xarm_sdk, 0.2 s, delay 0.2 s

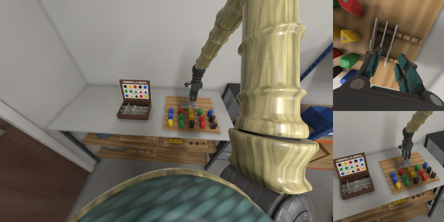R 684 -515 96, 0 0 -100, 88 -47 0, 44. Base. Head -24 46. Camera 124 -34 661, 64 -28 -72, -41 -91 0
arm.set_servo_cartesian([684.4, -515.2, 95.6, 179.8, 0.0, 61.8])
arm.set_gripper_position(334)
base.move(0.0, 0.0, 0.0)
head.move(-24.0, 45.8)

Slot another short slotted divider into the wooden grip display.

arm.set_servo_cartesian([684.1, -516.1, 87.5, 179.8, 0.0, 61.8])
